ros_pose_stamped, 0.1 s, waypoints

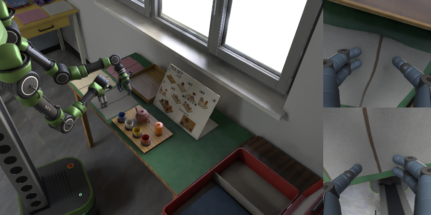R 467 118 40, 0 0 -100, 4 -100 0, 52, tips 0 -35 146, 12 35 147, -12 34 147. L 646 157 41, 0 0 -100, 38 -93 0, 53, tips 0 35 145, 12 -35 147, -12 -35 147. Base. Camera 172 -1313 1338, 33 64 -69, 89 -46 0
right_pose: {position: {x: 0.4667, y: 0.1178, z: 0.0405}, orientation: {x: 1.000, y: 0.021, z: -0.001, w: 0.000}}
right_gripper: {position: 0.0524}
right_thumb: {thumb_x: 0.0000, thumb_y: -0.0352, thumb_z: 0.1456}
right_index: {index_x: 0.0115, index_y: 0.0346, index_z: 0.1472}
right_middle: {middle_x: -0.0115, middle_y: 0.0340, middle_z: 0.1468}
left_pose: {position: {x: 0.6461, y: 0.1567, z: 0.0415}, orientation: {x: 0.981, y: 0.194, z: -0.002, w: 0.001}}
left_gripper: {position: 0.0527}
left_thumb: {thumb_x: 0.0000, thumb_y: 0.0352, thumb_z: 0.1455}
left_index: {index_x: 0.0115, index_y: -0.0346, index_z: 0.1467}
left_middle: {middle_x: -0.0115, middle_y: -0.0345, middle_z: 0.1467}
base: {forward: 0.0000, left: 0.0000, turn_left: 0.000}

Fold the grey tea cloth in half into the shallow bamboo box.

right_pose: {position: {x: 0.4668, y: 0.1179, z: 0.0376}, orientation: {x: 1.000, y: 0.021, z: 0.000, w: -0.001}}
right_gripper: {position: 0.0519}
right_thumb: {thumb_x: 0.0000, thumb_y: -0.0356, thumb_z: 0.1455}
right_index: {index_x: 0.0115, index_y: 0.0355, index_z: 0.1470}
right_middle: {middle_x: -0.0115, middle_y: 0.0346, middle_z: 0.1467}
left_pose: {position: {x: 0.6457, y: 0.1561, z: 0.0388}, orientation: {x: 0.981, y: 0.193, z: 0.000, w: 0.001}}
left_gripper: {position: 0.0523}
left_thumb: {thumb_x: 0.0000, thumb_y: 0.0337, thumb_z: 0.1454}
left_index: {index_x: 0.0115, index_y: -0.0356, index_z: 0.1466}
left_middle: {middle_x: -0.0115, middle_y: -0.0356, middle_z: 0.1466}
base: {forward: 0.0000, left: -0.0004, turn_left: 0.000}
